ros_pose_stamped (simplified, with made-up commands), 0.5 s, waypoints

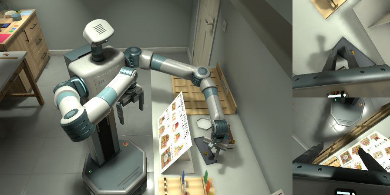R 359 -45 337, 0 0 -100, 0 100 0, 128. L 729 231 41, 0 0 -100, -96 -27 0, 31. Base. Camera 1036 -586 1227, -54 52 -67, 71 71 -3
right_pose: {position: {x: 0.3588, y: -0.0451, z: 0.3366}, orientation: {x: 0.000, y: -1.000, z: 0.001, w: 0.001}}
right_gripper: {position: 0.1280}
left_pose: {position: {x: 0.7287, y: 0.2314, z: 0.0412}, orientation: {x: -0.798, y: 0.602, z: 0.000, w: 0.001}}
left_gripper: {position: 0.0305}
base: {forward: 0.0000, left: 0.0000, turn_left: 0.000}

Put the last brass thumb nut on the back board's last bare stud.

right_pose: {position: {x: 0.3589, y: -0.0450, z: 0.3366}, orientation: {x: 0.000, y: -1.000, z: 0.000, w: 0.001}}
left_pose: {position: {x: 0.6825, y: 0.2421, z: 0.0406}, orientation: {x: -0.798, y: 0.602, z: 0.000, w: 0.001}}
